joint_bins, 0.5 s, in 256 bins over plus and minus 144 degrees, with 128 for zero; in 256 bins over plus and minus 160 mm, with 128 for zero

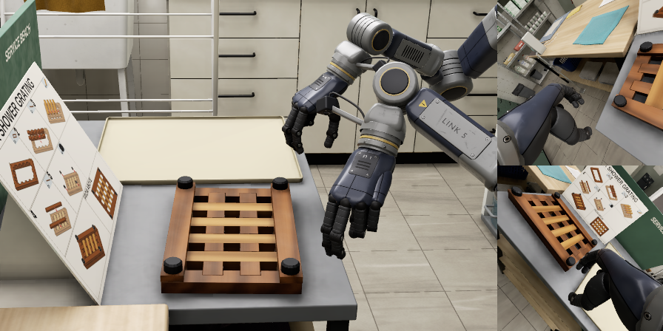R joints 54 45 -70 104 38 -77 13, 517 -187 988, 1 0 -100, 95 30 1, 49, tips 15 15 124, 24 79 125, 6 79 125, -10 40 66, -21 39 59. L joints 24 47 -59 92 2 -114 83, 529 194 991, 1 -1 -100, -58 -81 0, 49, tips 15 -15 124, 24 -79 126, 7 -79 125, -10 -40 66, -21 -39 59. Torso joints 657. Base. Camera 758 1162 1545, -8 -91 -41, -100 8 2

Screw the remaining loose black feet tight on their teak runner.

149 124 127 145 136 118 120 133 128 128 128 128 128 128 128 128 128 128 128 128 128 128 128 155 120 119 157 133 128 104 132 128 128 128 128 128 128 128 128 128 128 128 128 128 128 128 129 128 128 128
